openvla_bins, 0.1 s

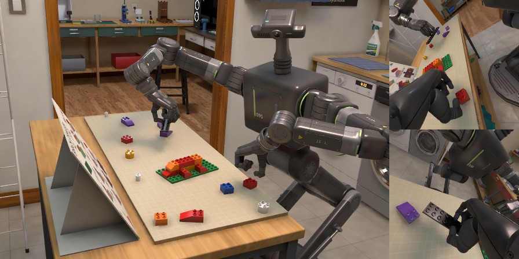R -107 -20 1576, -4 93 36, 100 4 1, 8, tips 18 30 107, 18 62 108, 6 45 63, -10 43 56, -22 41 51. L 173 141 1309, -5 93 35, 68 29 -68, 14, tips 17 -26 107, 17 -67 108, 7 -43 74, -10 -40 66, -21 -39 60. Base. Camera 642, 4 -93 -35

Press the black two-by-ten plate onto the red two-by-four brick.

134 133 112 129 114 123 0 128 128 128 128 128 128 128 128 128 128 128 128 128 128 128 128 128 128 128 128 128 38 128 128 128 128 128 128 128 128 128 128 128 128 128 128 128 128 128 128
